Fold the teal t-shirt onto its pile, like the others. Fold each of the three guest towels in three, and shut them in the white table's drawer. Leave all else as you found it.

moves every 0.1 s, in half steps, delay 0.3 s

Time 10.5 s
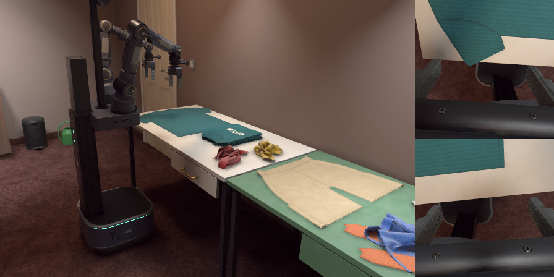C520 R451600770500600500556500417110e406510713 L394599856500600500556500417110e324511839

R502564492506500492500 L474564492500508500500
R500568492506500492492 L472568491500510500486
R500572490506500492500 L470572491500510498500
R502574490506500490493 L470574491500510498493
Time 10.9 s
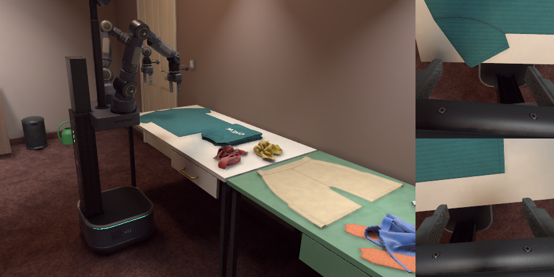C520 R451611769504600503556500417093e408510714 L390610854500600500551500414099e325511840

R504574490506500490500 L470574491500510500500
R504576490506500492493 L468576491500510500492
R502578490508500492500 L468578489502510500500
R502578490508500490492 L468578489502510500493
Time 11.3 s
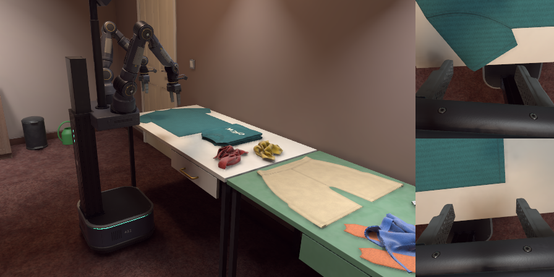C520 R452627767510599507556500417078e413512719 L384626853500600500545500411078e329512843

R500574492506500490500 L470576491500510500500
R500574492506500492494 L470576491500510500493
R502570492506500492500 L472570491500510500500
R502568490506500490494 L472566491500510500495
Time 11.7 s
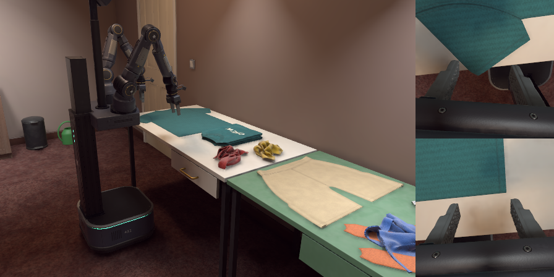C520 R453644765517598512556500417063e422516731 L378644850500600500538500407063e340516848

R502562492506500490500 L472564491500508500500
R504558492506500492495 L476562490500508498495
R504554492506498494500 L478554490500508498500
R500548492504500494500 L480546492502506500500
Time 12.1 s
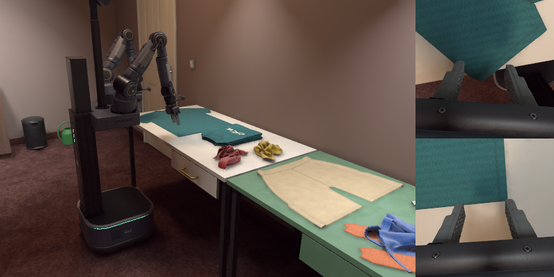C520 R453660763523596515556500417051e427527758 L371660849500600500530500405051e358524851

R498526496 L488526496502504500500
hold
R498498500
hold
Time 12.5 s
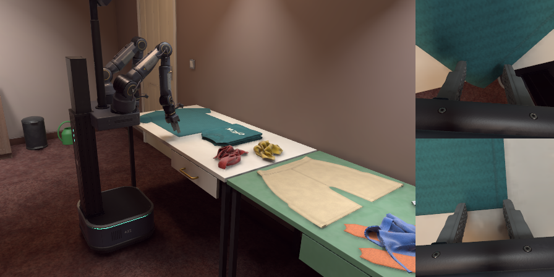C520 R454674761528594519556500417046e432544774 L366673847500600500525500403046e383539843

R500500500 L500500500
hold
R500502500 L498502500
R502506504 L498508500
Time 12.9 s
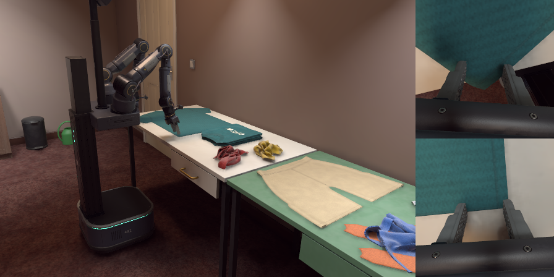C520 R453674761528594519556500417046e432544774 L366674847500600500524500403046e383539842

R504510506 L498512500
R506510506 L498512500
R506510506 L496512500
R506510506 L498514502
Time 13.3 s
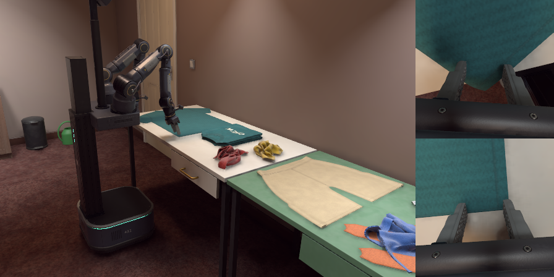C520 R454675762528594519556500417046e433545774 L366675847500600500524500403046e385541843

R504508506 L498512502
R500506502 L498506500
R500504500 L498504498
R500502500
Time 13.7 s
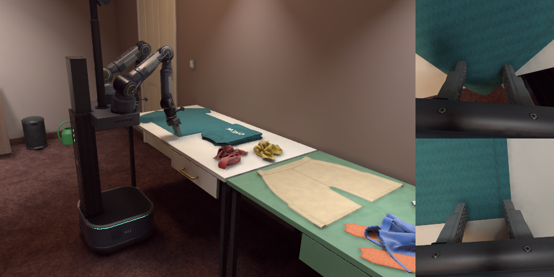C520 R456677764528594519556500417046e434548775 L366678848500600500524500403046e387545843

R500504500
hold
hold
hold
R498502500
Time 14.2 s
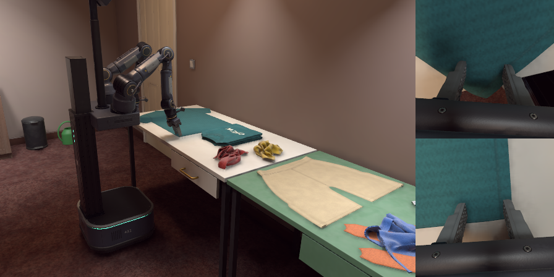C520 R456678764528594519556500417046e434548776 L366679848500600500524500403046e388545843

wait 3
R500504500502500500492 L498504498500500500492
hold
R498502500500498500500 L498502498
hold
R498504500500500500500
hold
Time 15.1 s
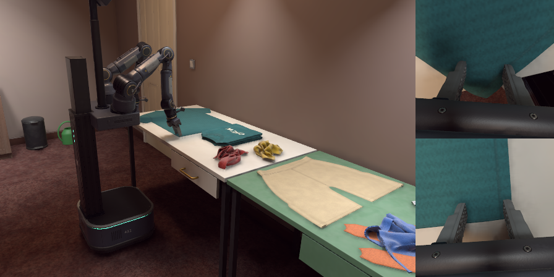C520 R456678764528594519556500417038e434548776 L366679848500600500524500403046e388545843

R498502500500500500494 L498502500500500500493
hold
L498504498
hold
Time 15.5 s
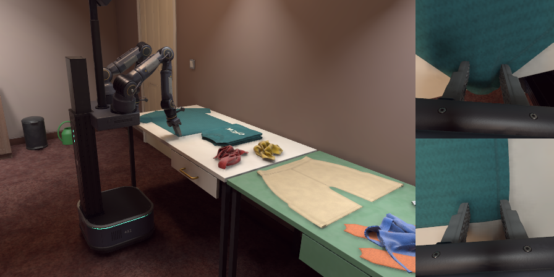C520 R456678764529594519556500417033e434548776 L366679848500600500524500403033e388545843

R498504498500500500493 L498502498500500500494
hold
hold
hold
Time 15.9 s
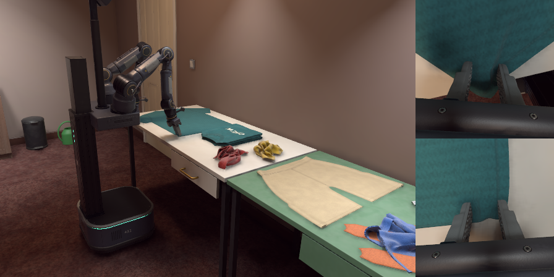C520 R456678764529594519556500417033e434548776 L366679848500600500525500403032e388545843

R498504498500500502493 L498504500500500500492
hold
L498502498
R498502500
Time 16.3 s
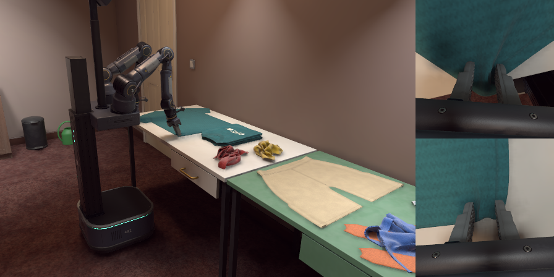C520 R456678764529594519556500417019e434548776 L366679848500600500525500403018e388545843

R498502500500500500493 L498502500500500500494
hold
R498504498 L498504498
hold
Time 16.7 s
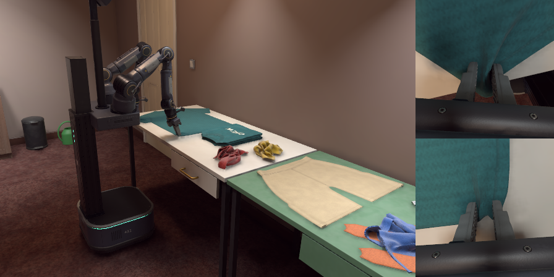C520 R456678764528594519556500417013e434548776 L366679848500600500525500403013e387545843

R498504498500500500495 L498502498500500500495
hold
hold
L498504500
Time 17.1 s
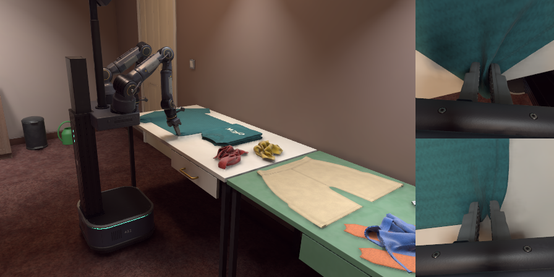C520 R456678764529594519556500417007e434548776 L366679848501600500525500403006e387545843

L498504500500500502495
hold
hold
R498502498 L498502498
hold
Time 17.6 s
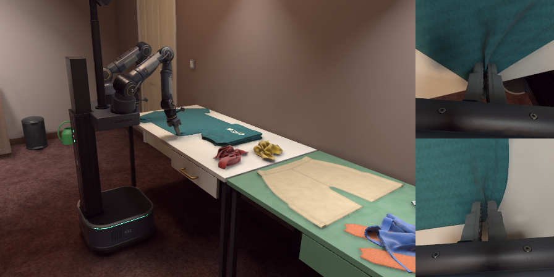C520 R456678764529594519556500417007e434548776 L366679848500600500525500403004e387545843

R498504500
L498504500
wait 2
L498502498
hold
L498504500
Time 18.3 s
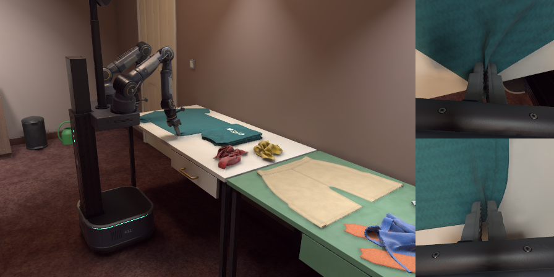C520 R456678764529594519556500417007e434548776 L366679848500600500525500403004e387545843

R498502498
hold
R498504498
hold
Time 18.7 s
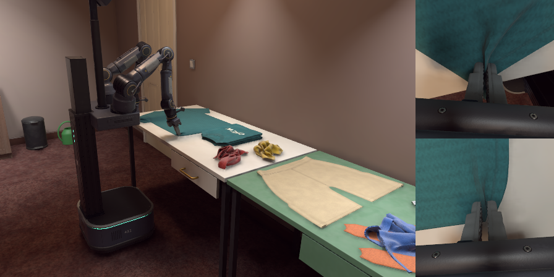C520 R456678764529594519556500417007e434548776 L366679848500600500525500403004e387545843

L498502498
hold
L498504500
hold
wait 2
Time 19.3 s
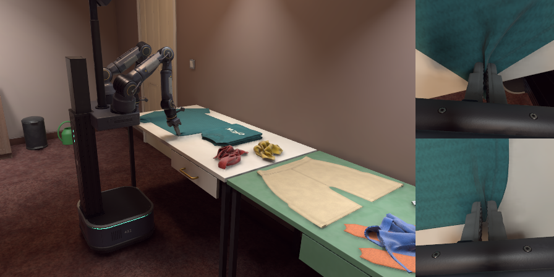C520 R456678764529594519556500417007e434548776 L366679848500600500525500403004e387545843

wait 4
L498502498
hold
hold
L498504500
hold
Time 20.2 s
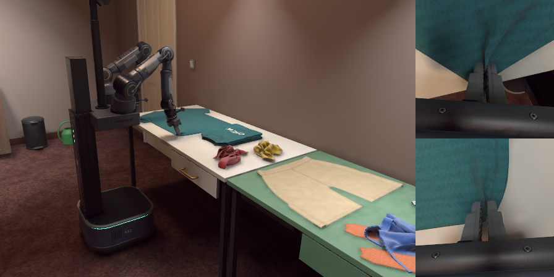C520 R456678764529594519556500417007e434548776 L366679848500600500525500403004e387545843

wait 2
L498502498
hold
L498504500
hold
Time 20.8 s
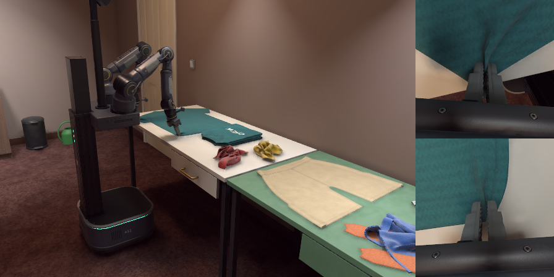C520 R456678764529594519556500417007e434548776 L366679848500600500525500403004e387545844

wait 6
L498502498
hold
hold
L498504500
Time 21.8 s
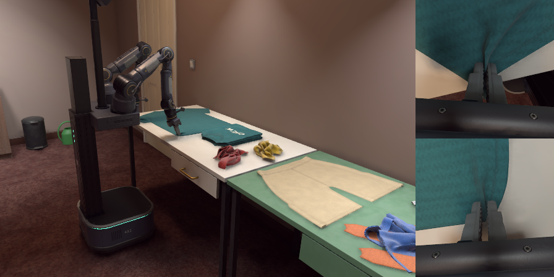C520 R456678764529594519556500417007e434548776 L366679848500600500525500403004e387545843

hold
hold
L498502498
hold
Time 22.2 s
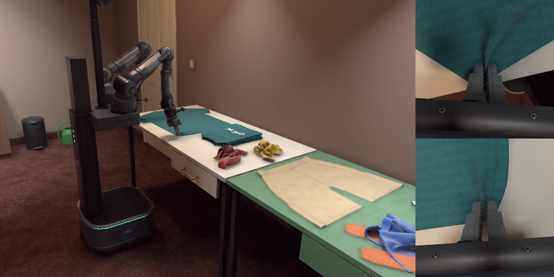C520 R456678764529594519556500417007e434548776 L366679848500600500525500403004e387545844

L498504500
hold
hold
hold
hold
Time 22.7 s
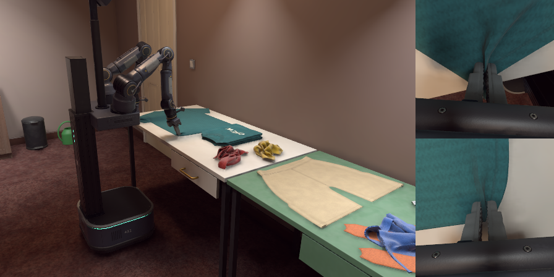C520 R456678764529594519556500417007e434548776 L366679848500600500525500403004e387545844

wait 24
R500498500498500502500 L500494500
R500494500498498504500 L502484504
R500488502498498506495 L504478504502498498500
R502484500496500506500 L506474504
R502484500496500506500 L506472504500498500500
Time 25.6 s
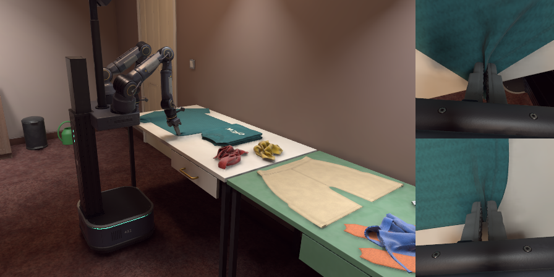C520 R456678764528594519556500417006e434548775 L366678848500600500525500403004e386544844

R502484502496500506500 L506472506500496500500
R502484502496500504500 L506474504
R502488500496500504500 L504480502500498500500
R500494500 L502488502
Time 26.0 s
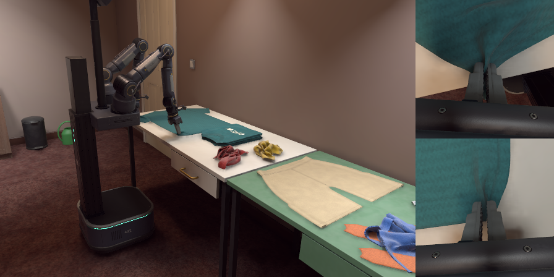C520 R457675765523596516557501418004e435541767 L368672849501600500526500404004e377535846

hold
hold
hold
R498498498
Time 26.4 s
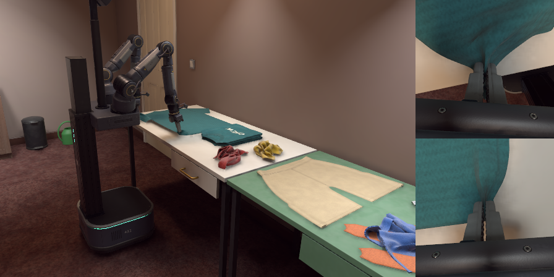C520 R457673765521597514557500418003e435539764 L369668850500600500528500404004e371531848

hold
L498500496
hold
hold
hold
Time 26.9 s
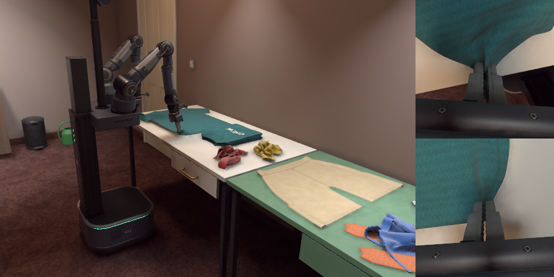C520 R457673765521597514557500418003e435538764 L369668850501600500528500404004e371532848

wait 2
R500494500498500502500 L500484502500498500500
R502488502496500504500 L504470506500496502500
R504484502496502506500 L508464508500496502500
R504484502496502506500 L510466510498496502500
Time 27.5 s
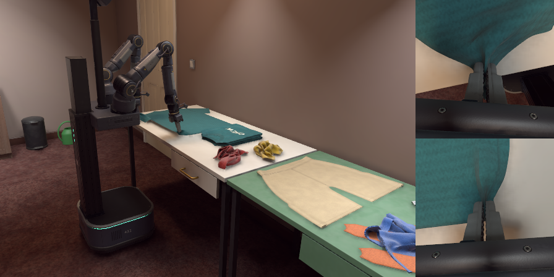C520 R457673765520597514557500418003e435538764 L369668850500600500528500404004e372532848

R506484504496500508500 L514466510498496502500
R508484504494500508500 L516466512500496502500
R510484504494500506500 L520466514500496502500
R510484508496500506500 L522468516498496502500
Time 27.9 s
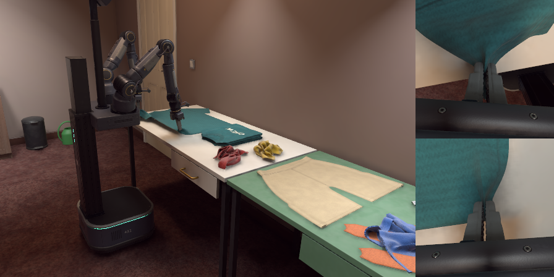C520 R458669766515598511556500417003e438534753 L371660852499600499531500405004e354525855

R514482510496500508500 L526468522500494502500
R516482510494500508500e519506452 L530470523500494502500
R516484510494500506500e517510466 L534472523
R516486512494500506500e514510476 L534474525500496500500
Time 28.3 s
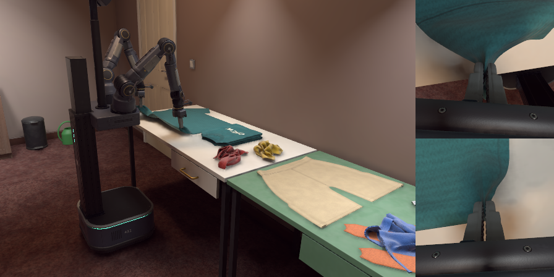C520 R461666768510599507556500417003e440533745 L376653855497600499534500406004e347523856

R518488512496500508500e514512486 L536478527500494502500
R516490512496500508500e514514492 L536482527
R518490514494500508500 L541484529500496502500
R518492514494500508500 L541486529498494500500
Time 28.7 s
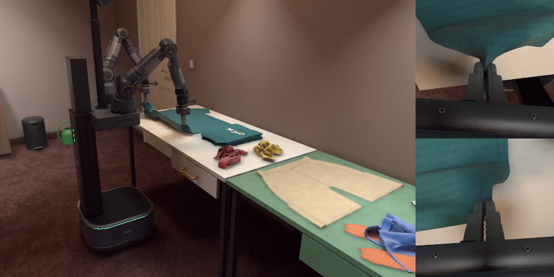C520 R465662770504600502556500417003e444535736 L385647862496600498537500407004e345523856

R520492514494500508500 L543486531500494500500
R520494514494500508500 L543488533500496502500
R520494516496500506500 L543490531500496502500
R520496514496500506500 L541494531500496502500
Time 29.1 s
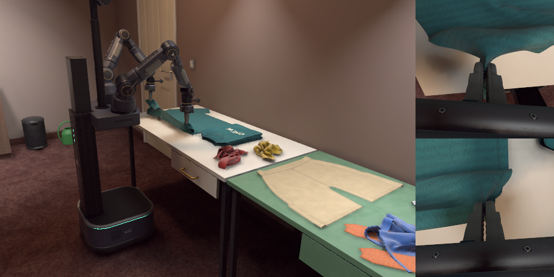C520 R470661774497600498556500417003e447539735 L394644869495600498541500409004e348525859

R520498514494500508500 L543496533500496500500
R520500516494500508500 L543500533500494500500
R522502516494500508500 L543506531500494502500
R522504514494500506500 L543508531500496502500
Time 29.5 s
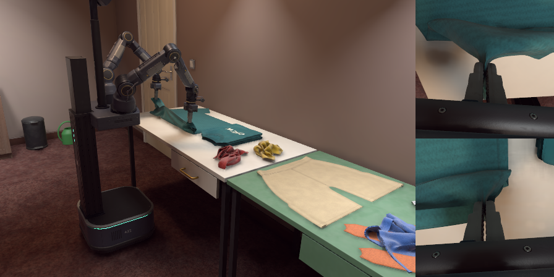C520 R475660777491599494556500417003e450543737 L404642876493600497543500410004e354530861

R520506512494500506500 L543510531500496500500
R518504514496500508500 L541512531500496500500
R518506514496500508500 L539514529500496502500
R520508514494500506500 L539514529500494502500
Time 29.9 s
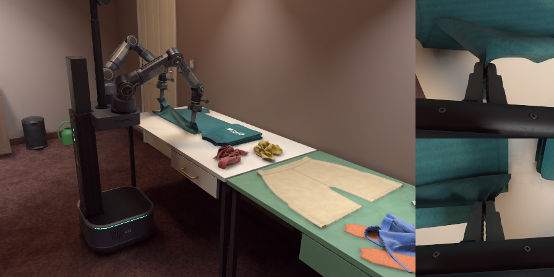C520 R480661780485598490556500417003e453549741 L414644883492600496546500411004e361537864

R518508512494500506500 L536516527e530548515
R516508510494500508500 L534520527500496500500
R516512510494500508500 L532524525500494500500
R514514510494500506500 L532526523500494502500
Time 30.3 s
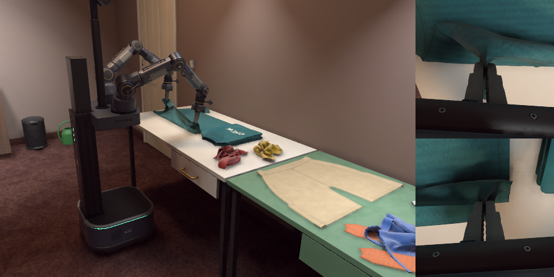C520 R484663784480597486556500417003e456557745 L423648889491599495549500413004e368546867

R512514510494500506500 L528528521500496502500
R512514510496500506500 L526528520500496500500
R512514508496500506500 L522528518500496500500
R510514506496498506500 L520528516500496502500
